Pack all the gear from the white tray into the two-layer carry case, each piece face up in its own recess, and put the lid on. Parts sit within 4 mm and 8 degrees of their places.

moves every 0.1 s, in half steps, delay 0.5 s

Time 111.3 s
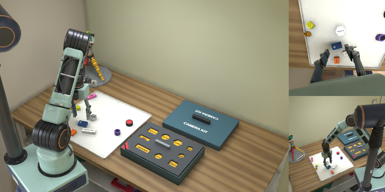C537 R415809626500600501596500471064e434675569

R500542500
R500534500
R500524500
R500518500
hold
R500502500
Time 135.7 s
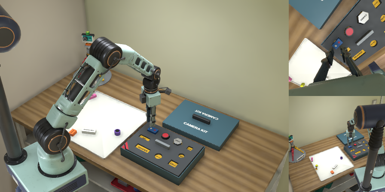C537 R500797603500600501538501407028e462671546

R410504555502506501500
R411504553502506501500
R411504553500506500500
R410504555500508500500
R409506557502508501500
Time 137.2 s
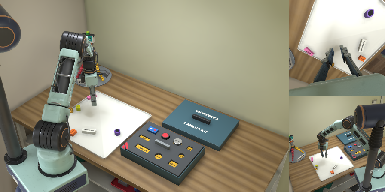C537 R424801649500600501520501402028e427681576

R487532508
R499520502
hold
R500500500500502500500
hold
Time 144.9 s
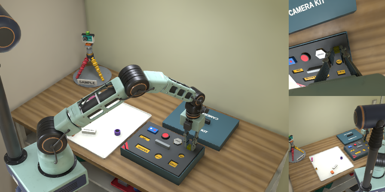C537 R551808570500600502581501442027e489691527

hold
R499476502
R492452504
R463448516
R432462529499500502515
R414476538
R408490539e461458512
R407500541e464466514
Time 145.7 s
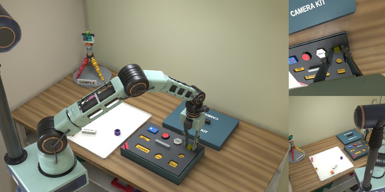C537 R550802571501600502581501442032e488688527

R407504541e465472520
R407504541
R407504541
R407506541
R407506541
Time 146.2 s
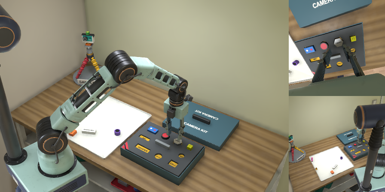C537 R527797580500600502581501442047e477676530

R405506540
R405504540
R407506541
R407506541
R407508541
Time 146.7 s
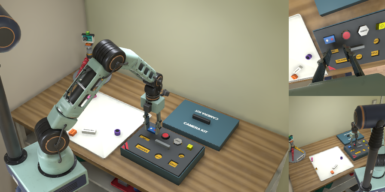C537 R501799592500600501582501442047e466669537

R408512539499500502500
R422520534
R439530526
R466534515
R489530505
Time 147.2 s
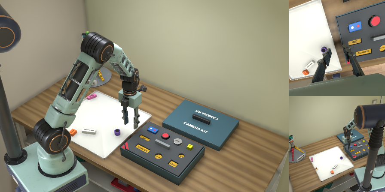C537 R475800603500600501582501442047e455666546

R500518500
hold
R500500500
hold
hold
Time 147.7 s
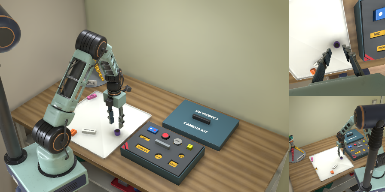C537 R462808609499600501581501442047e451670555

R502518504
R504536505501500498500
R503542502
R502536501
R500528500
R500518500
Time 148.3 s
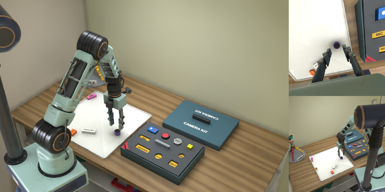C537 R462810609499600501581501442047e452671556

R500508500
R500502500
hold
R500500500500500500473
hold
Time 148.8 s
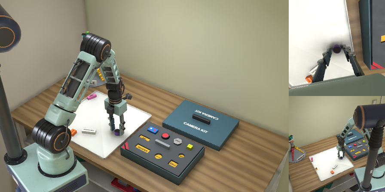C537 R462819609500600501581501442047e453676561

hold
hold
hold
hold
hold
hold
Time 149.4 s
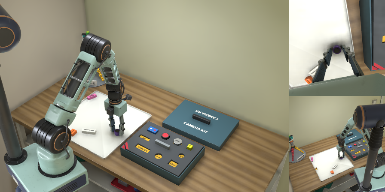C537 R462819609500600502581501442032e453676561

R500476500
R501450498e497470469
R505424496e492458454
R511410491e488452443
R526416472
R546430454
R559452441
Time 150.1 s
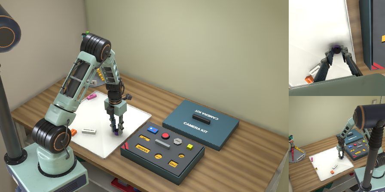C537 R462815609500600502581501442029e452673558

R565472433
R571486427
R572496428
R572500428
R571500430
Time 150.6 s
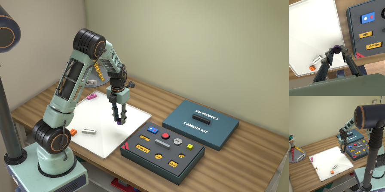C537 R470794602500600502582501442029e451661541

R572500425
R571500427
R572502428
R569508430
R557522440
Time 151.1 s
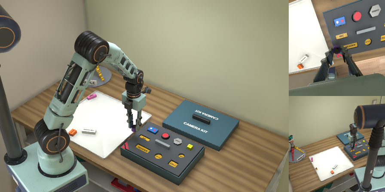C537 R489792582500600501582501442029e456660529

R545532455
R524534475
R508530491
R501518498
hold
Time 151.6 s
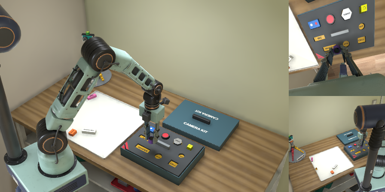C537 R509793562500600501582501442029e464662521

hold
hold
hold
R498516499
R497528498
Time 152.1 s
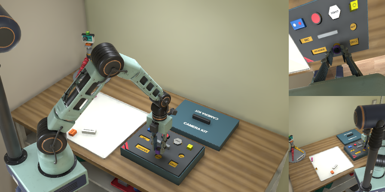C537 R514800558500600501582500442029e468665521

R498530499
R501524498
R500518500
R500510500
R500504500
hold
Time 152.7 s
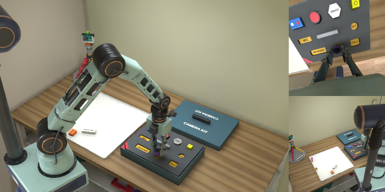C537 R513804558500600501582501442029e470667522

hold
R499500502500500500511
hold
hold
hold
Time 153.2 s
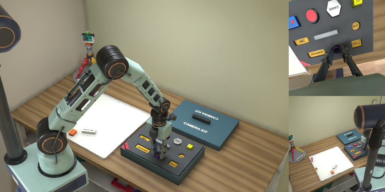C537 R513808557500600501581500442029e472669523

hold
hold
R497472501e489486488
R491448503500500500503e471472483
R459448518500498500500e455464496
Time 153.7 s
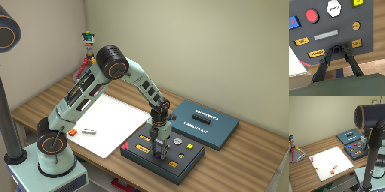C537 R513808558500600501581500442041e472669523

R423462540e446464509
R406478550
R402492549500498500500
R400500548499496502500
R400504548499496502500
R402506549
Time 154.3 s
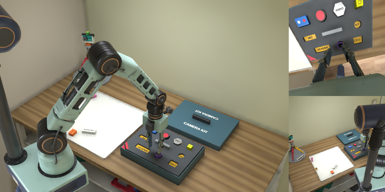C537 R504798562500600501582500443044e463661522

R402506549502498501500
R400506548502496501500
R400504548
R402504549500498500500
R402506549500496500500
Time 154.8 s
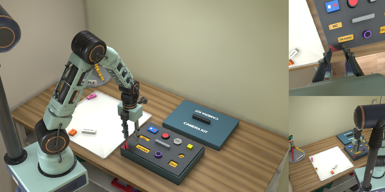C537 R476797575501600501583500445044e450657530

R399506550
R400506548501496503500
R400506548
R403506548502498501500
R399508550502496501500
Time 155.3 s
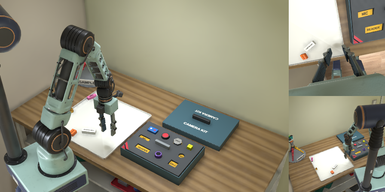C537 R449799589501600501585499447044e439656540

R403510548e468520544
R413520543500498500500e471524546
R429528534e471528546
R457534521e480524537
R484532509
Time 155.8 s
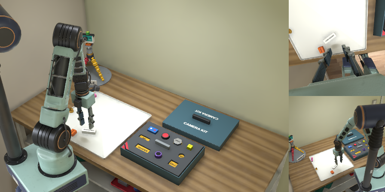C537 R421801602501600501587500450044e429660551

R499520502
hold
hold
R501500498
hold
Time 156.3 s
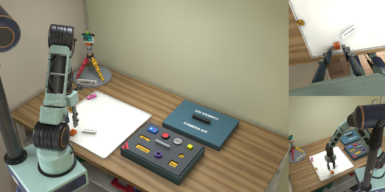C537 R405808610501600501587500450044e422666563

hold
hold
R499518497
R499536494502498501500
R499542494
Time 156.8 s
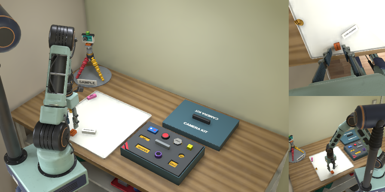C537 R405809610500600501587500451044e422667563

R501536498
R501526498
R500518500
R500508500
hold
hold
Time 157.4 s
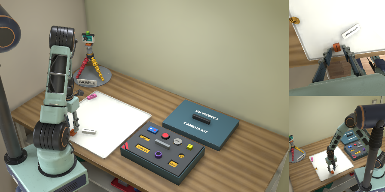C537 R405816609500600502587501451044e421671568

R500500500500500500474
hold
hold
hold
hold
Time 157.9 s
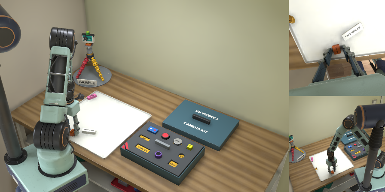C537 R405819609500600502587501451044e421672569

hold
hold
hold
R500474500
R500444500499502502500
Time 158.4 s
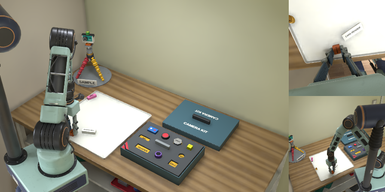C537 R405819609500600502587501451027e421672570

R508418496499508502500
R521406490500516500500
R544416477500526500500
R567436465497534501500
R584458458497536501500
R592476453498536499500
R596490451500538500500
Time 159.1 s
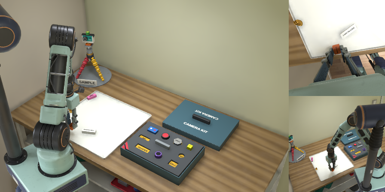C537 R407803608500600502584502446027e423662557

R596496451500538500500
R596500451498536499500
R597500449498536499500
R598500451498538499500
R596500451499538497500
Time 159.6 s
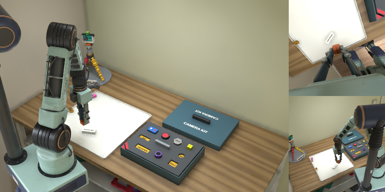C537 R430792596499600502561502421027e429654541

R596500451499536497500
R596500451498536499500
R597500449498538499500
R596500451498536499500
R596500451498536499500
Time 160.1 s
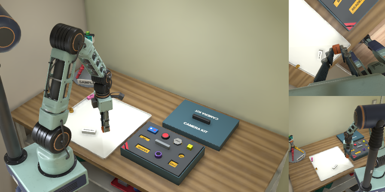C537 R457793583500600502530502404027e435653534

R597500452499538497500
R596500451499538497500
R594500450500536500500
R596500451500536500500
R596500451499536497500e546520490
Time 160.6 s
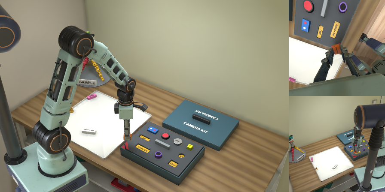C537 R483793569500600501495501400027e444654531

R596502451499536497500
R593506452499534497500
R583518459498526499500
R566530467498516499500
R537536481
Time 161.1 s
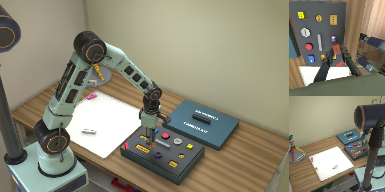C537 R510793556500600501460501408027e456659529

R513532492
R500518500
R499506502501500498500
hold
hold
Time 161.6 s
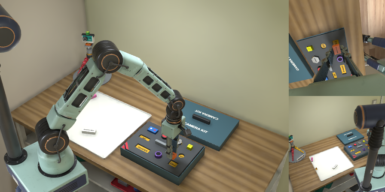C537 R529798546500600500442500418027e469668529

hold
R500514500
R500526500500502500500
R499528502
R499522502
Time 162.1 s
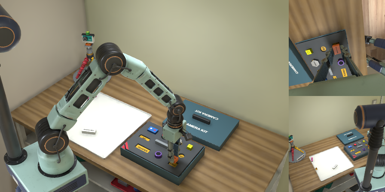C537 R530801546501600501442501418027e470669529

R500516500
R500510500
R500504500
hold
hold
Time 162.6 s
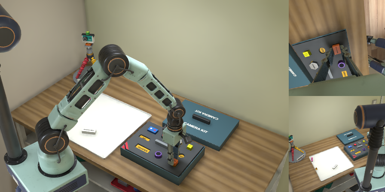C537 R529806546501600501441501419027e473672530

R500500500500500500511
hold
hold
hold
hold
hold
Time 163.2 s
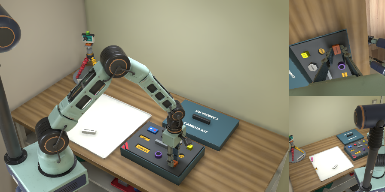C537 R529808546501600501441501419028e473672530

R500476500
R495452504
R467446521500496500500
R436458541500492500500
R419476552500490500500
R413490554499488502500
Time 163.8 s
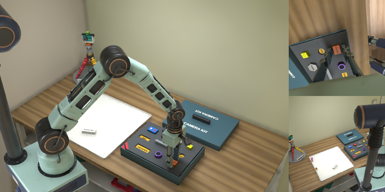C537 R530806546501600501441501419038e472671530

R412500556499488502500
R410504558501488503500
R410504558502488501500
R412504556502488501500
R412504556499490502500
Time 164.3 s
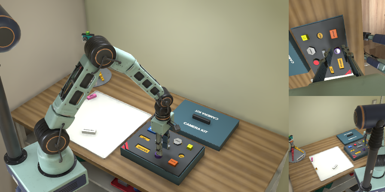C537 R513797557502600501448501415038e459662532

R414506556499490502500
R410506558502488501500
R412504556502488501500
R412504556501488503500
R412506556501488503500
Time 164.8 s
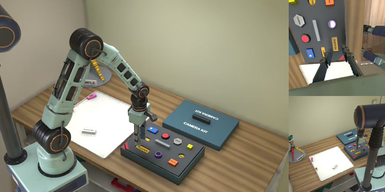C537 R488798572501600501457501410038e447658538

R412506556500488500500e472504524
R412506556500488500500e472506524
R412506556502488501500
R413506557501488503500
R413506557501490503500
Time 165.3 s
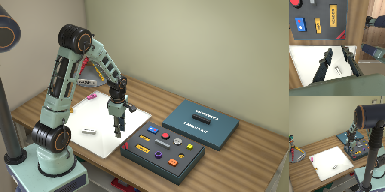C537 R463799588500600501468501405038e437658545

R414510556502490501500
R423520547502492501500
R441530537500494500500
R467534521
R488532507
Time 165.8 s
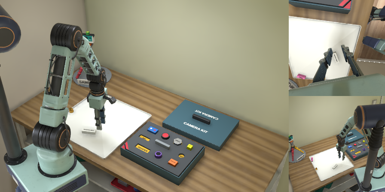C537 R439801603500600501478501402038e428660553

R499518502
R502506501502500501500
hold
R501498498
hold
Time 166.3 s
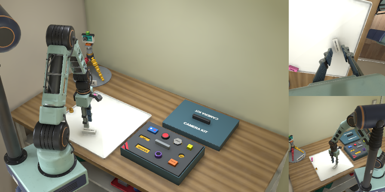C537 R425808611500600500483500401038e422666562

hold
hold
R500518500500502500500
R499536502500504500500
R499542502
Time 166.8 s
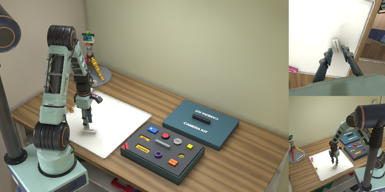C537 R426809611500600501483501401038e422666563

R500534500
R499524497
R501518498
hold
R500502500
R500500500500500500475
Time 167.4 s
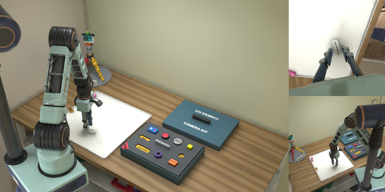C537 R425816611499600501481501402038e422671568

hold
hold
hold
hold
hold
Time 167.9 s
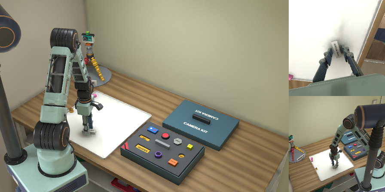C537 R425819611499600501481501402038e423673569

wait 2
R500472500
R500444500
R508418496500504500500
R521408487500510500500
R545414472498514499500
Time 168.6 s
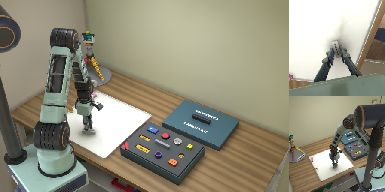C537 R425819611499600501481501402023e423673569

R568436459497516501500
R585460453499516502500
R591478448500516500500
R593490444498516499500
R593496444498516499500
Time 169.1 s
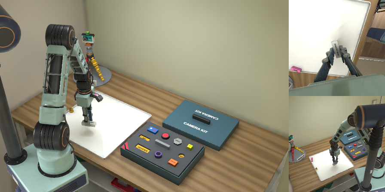C537 R429801609500600502477502403023e422660554

R595500446498516499500
R595500446498516499500
R596500444501516498500
R595500446501516498500
R593502444498516499500
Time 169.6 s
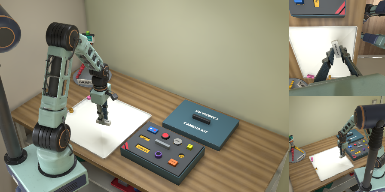C537 R453792595500600501462501408023e430655543

R592508446498516499500
R580520453499512497500
R565530461499508497500
R536536479
R512532493
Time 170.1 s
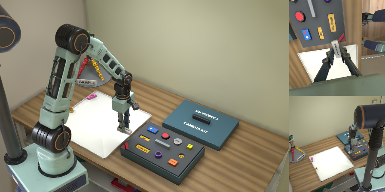C537 R479792580500600502448501415023e441656539

R500520500
hold
hold
hold
hold
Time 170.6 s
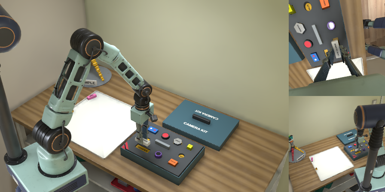C537 R496800571500600501441501419023e451661541

R498512499502500501500
R497526498501500503500
R497530498
R500522500e518510502
R500516500
R500510500
